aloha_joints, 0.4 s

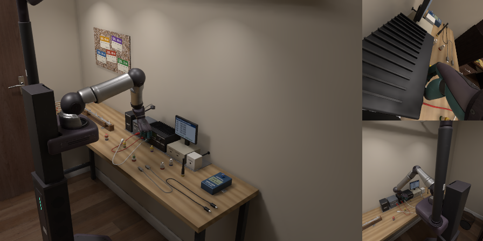R joints 9 75 42 83 104 -76 -17, 547 63 46, 5 9 -99, -15 -98 -10, 7, tips 14 38 124, 24 59 125, 4 60 125, -10 43 56, -22 42 51. Torso joints 844. Base. Camera -537 -1418 969, 62 67 -40, 74 -67 4
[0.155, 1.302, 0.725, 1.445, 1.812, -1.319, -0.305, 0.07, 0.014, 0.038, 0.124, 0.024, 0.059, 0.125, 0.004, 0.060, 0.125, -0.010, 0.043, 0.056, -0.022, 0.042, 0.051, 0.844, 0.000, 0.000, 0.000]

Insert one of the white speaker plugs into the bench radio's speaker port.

[0.150, 1.308, 0.726, 1.414, 1.803, -1.314, -0.322, 0.00, 0.018, 0.065, 0.112, 0.021, 0.045, 0.120, 0.005, 0.046, 0.119, -0.010, 0.043, 0.056, -0.022, 0.042, 0.051, 0.844, 0.000, 0.000, 0.000]
